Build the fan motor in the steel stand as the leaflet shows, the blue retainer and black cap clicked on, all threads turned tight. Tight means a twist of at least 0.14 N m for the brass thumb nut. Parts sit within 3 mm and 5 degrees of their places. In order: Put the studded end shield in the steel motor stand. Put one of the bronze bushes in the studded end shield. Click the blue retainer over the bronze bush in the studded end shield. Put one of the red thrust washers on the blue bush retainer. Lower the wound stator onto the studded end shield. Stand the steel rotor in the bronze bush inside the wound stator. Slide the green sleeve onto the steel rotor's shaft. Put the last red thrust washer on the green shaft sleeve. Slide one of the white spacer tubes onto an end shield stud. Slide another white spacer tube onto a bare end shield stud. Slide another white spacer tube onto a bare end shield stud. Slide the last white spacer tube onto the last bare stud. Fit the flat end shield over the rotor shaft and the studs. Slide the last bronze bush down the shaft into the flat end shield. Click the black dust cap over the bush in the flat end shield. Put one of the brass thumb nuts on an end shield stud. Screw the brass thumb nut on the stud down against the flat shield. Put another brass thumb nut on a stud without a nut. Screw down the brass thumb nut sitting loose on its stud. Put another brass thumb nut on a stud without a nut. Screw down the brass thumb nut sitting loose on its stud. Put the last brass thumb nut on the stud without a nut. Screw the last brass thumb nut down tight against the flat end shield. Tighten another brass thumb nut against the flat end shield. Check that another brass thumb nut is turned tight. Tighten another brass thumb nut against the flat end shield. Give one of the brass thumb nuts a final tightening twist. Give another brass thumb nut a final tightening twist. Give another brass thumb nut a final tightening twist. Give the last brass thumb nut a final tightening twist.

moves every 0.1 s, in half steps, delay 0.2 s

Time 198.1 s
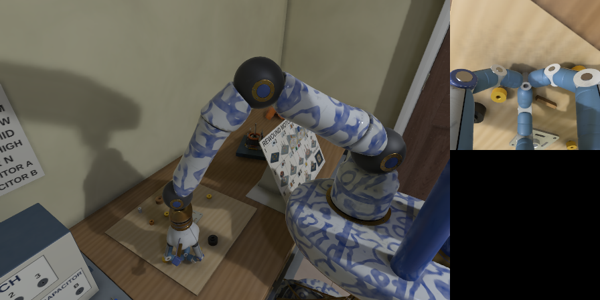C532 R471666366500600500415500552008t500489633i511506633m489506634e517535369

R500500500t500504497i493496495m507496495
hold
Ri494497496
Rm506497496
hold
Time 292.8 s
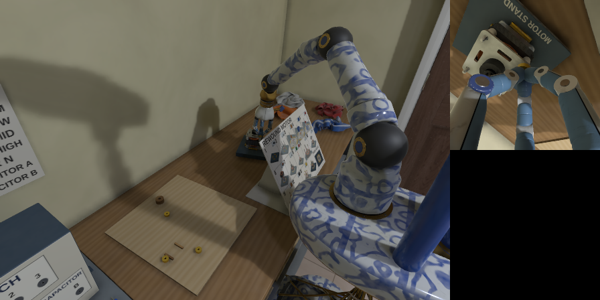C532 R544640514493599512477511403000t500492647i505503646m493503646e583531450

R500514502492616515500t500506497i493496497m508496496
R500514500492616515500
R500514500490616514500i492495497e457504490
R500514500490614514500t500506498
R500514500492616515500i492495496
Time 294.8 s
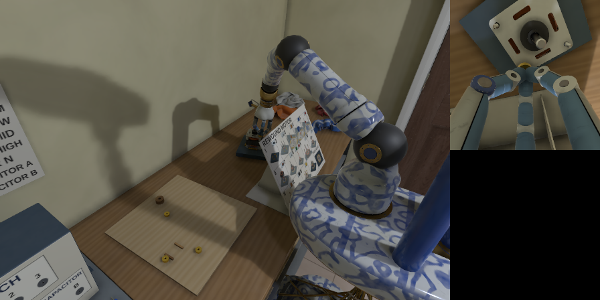C532 R544640515493599513597504522000t500494647i506504647m495504646e549535438

R497514497490614514500t500507496
R496514499491606512500
R498514500496568509500t500508496e479524495
R498514500499524504500e488514497
hold
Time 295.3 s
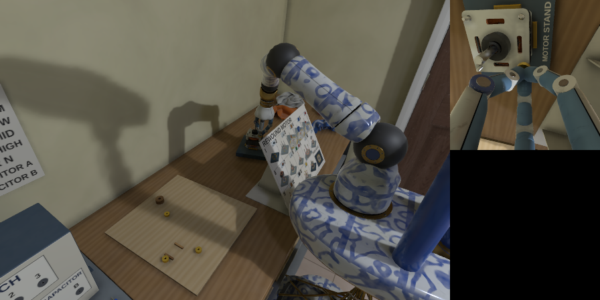C532 R544640515494599512561513422000t500492647i506502647m494503646e542540436

hold
R498504501
R498496501500494500500t500505498i494498498m504498498
R498494500503454495500t500505497i494498497
R498496500507410489500
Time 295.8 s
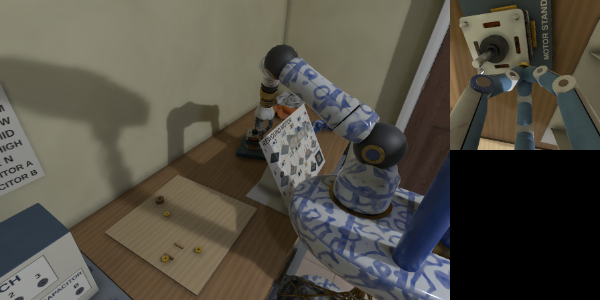C532 R544640515494599512558514420000t500492647i506503647m494503647e541541435

R500496502507392487500
R501498502508388485500
R500498500508388485500
R500500500505388487500i494497497
R500500500506386485500
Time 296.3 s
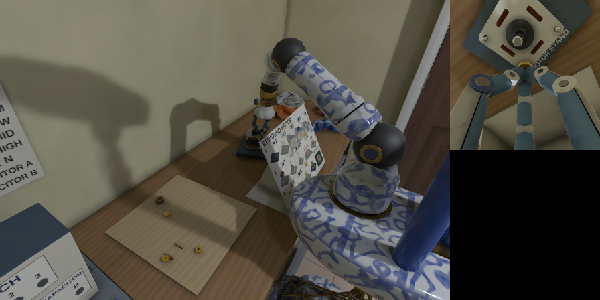C532 R544639515494599512599508486000t500492647i506504647m493503647e546536436

R500500500508388485500t500504498
R500498500507388487500
R500498500505386487500
R500500500505388487500
R500500500507388487500e524492510
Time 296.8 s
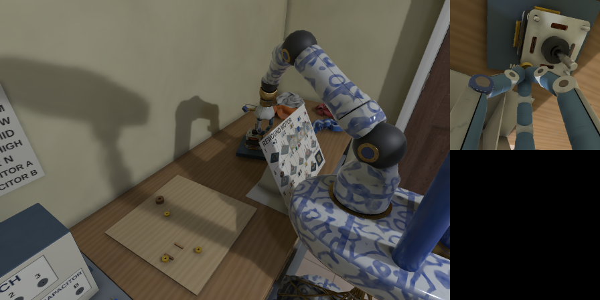C532 R544639514494599512550493586000t500492647i506504647m493503647e554532439

R500500500508388485500i494498497
R500500500508390485500
R502500500505390487500
R502500500505390487500
R500500500508388485500
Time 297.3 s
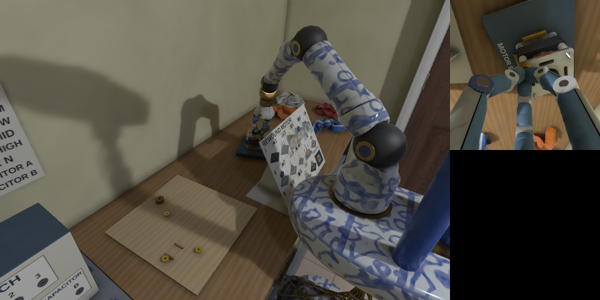C532 R543639514494599513455486588000t500492647i506504647m493503647e562529442

R500500500508386485500
R500500500506388485500
R500500500506390485500
R500500500507388487500m504497497
R500500500507388487500i495497497
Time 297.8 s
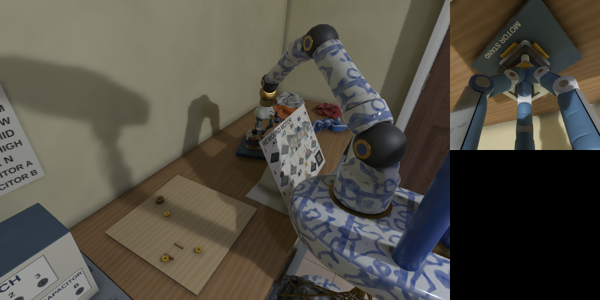C532 R544639515494599512400494500000t500492647i506504647m493503647e570529445

R500500500508388485500
R500500500508390485500
R500500498505390487500i495498497
R500502498505396487500
R500510500504436493500
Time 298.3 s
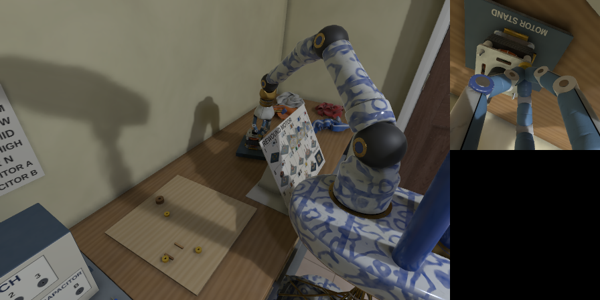C532 R544639515494599512464509407000t500492647i506504647m493503647e579530448

R500518500502488499500
R500516500499546506500
R498514501493592513500
R498514501492610515500t500504498
R500514502492616515500t500503498
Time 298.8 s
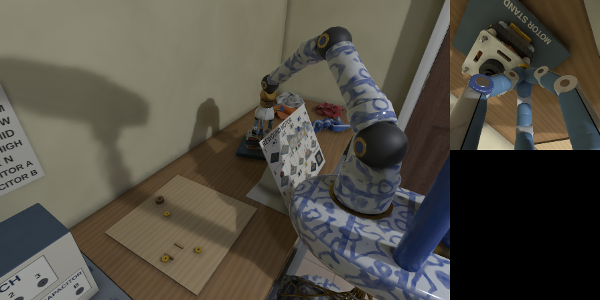C532 R544640514493599512478511403000t500492647i505503646m492503646e582531450

R500514502492616515500t500506497i493496497m508496496
R500514500490614514500e458502488
R500514500490616514500i492495496e457504490
R500514500493616513500t500506498m508496496
R502514499492616515500t500505498i493495496
